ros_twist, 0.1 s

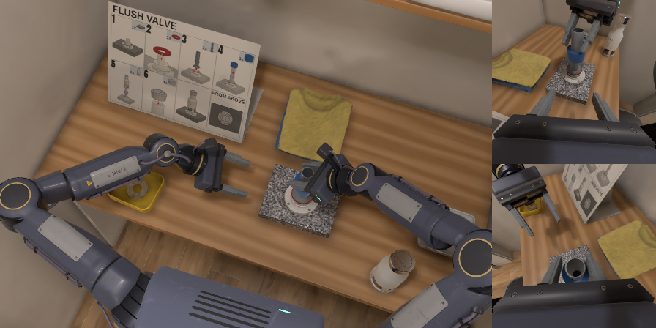R 481 14 167, 18 66 -72, 96 -26 0, 46. L 438 147 141, 22 -79 -57, -96 -26 0, 72. Camera -38 -40 1310, 40 15 -91, 34 -94 -1

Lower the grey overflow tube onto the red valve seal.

right_twist: {linear: {x: 0.000, y: -0.001, z: 0.000}, angular: {x: 0.00, y: 0.00, z: 0.00}}
right_gripper: {position: 0.056}
left_twist: {linear: {x: 0.000, y: -0.001, z: 0.000}, angular: {x: 0.00, y: 0.00, z: 0.00}}
left_gripper: {position: 0.072}
